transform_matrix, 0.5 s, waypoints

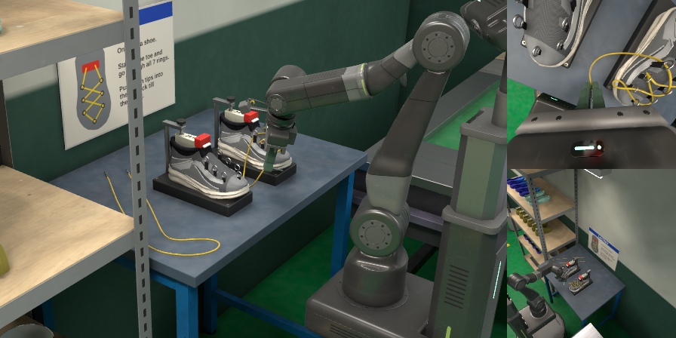R 368 -5 81, 23 -4 -97, 56 -81 17, 4. Base. Camera -530 1361 859, 51 -74 -44, -82 -58 3
matrix: 0.795 0.560 0.233 0.368 0.582 -0.812 -0.038 -0.005 0.168 0.166 -0.972 0.081; gripper: 0.004
base: 0.000 0.000 0.000

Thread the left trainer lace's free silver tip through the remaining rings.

matrix: 0.156 0.840 0.519 0.433 0.985 -0.169 -0.023 -0.017 0.068 0.515 -0.854 0.123; gripper: 0.000
